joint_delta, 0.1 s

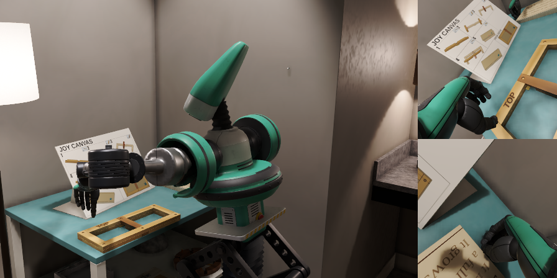R joints 46 29 -11 79 38 -75 -10, 648 -313 15, -1 -1 -100, 97 24 -1, 0, tips 15 44 124, 21 54 125, 4 51 125, -13 51 121, -28 53 110. L joints 49 108 -50 137 91 -30 3, 409 280 98, 8 -6 -100, -85 52 -10, 37, tips 15 -21 125, 21 -73 125, 4 -72 125, -13 -73 122, -28 -75 109. Torso joints 195. Base. Camera -721 1118 676, 59 -78 -23, -80 -61 1

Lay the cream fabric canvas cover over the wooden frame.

R500502499501506493494500t501503499i500497499m500498499r500500500l500500500 L500500500500500500500501t500500500i500500500m500500500r500500500l500500500 B500500500
